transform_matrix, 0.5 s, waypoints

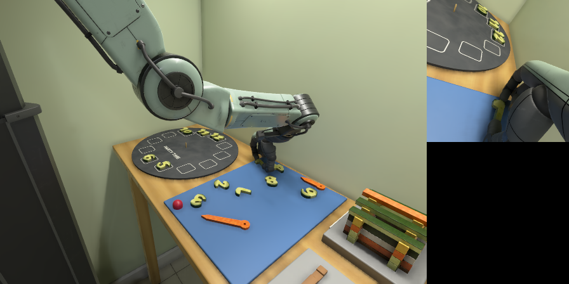R 363 478 865, -1 2 -100, -56 83 2, 22, tips 22 27 128, 22 85 129, 8 53 86, -14 48 77. Base. Camera 415 -185 1270, -28 85 -44, 95 32 0
matrix: -0.827 -0.563 -0.009 0.363 -0.563 0.826 0.017 0.478 -0.002 0.019 -1.000 0.865; gripper: 0.022; thumb: 0.022 0.027 0.128; index: 0.022 0.085 0.129; middle: 0.008 0.053 0.086; ring: -0.014 0.048 0.077
base: 0.000 0.000 0.000

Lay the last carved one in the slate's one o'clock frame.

matrix: -0.826 -0.563 -0.010 0.362 -0.563 0.826 0.015 0.477 0.000 0.018 -1.000 0.871; gripper: 0.019; thumb: 0.022 0.029 0.128; index: 0.022 0.083 0.129; middle: 0.008 0.053 0.082; ring: -0.014 0.049 0.072
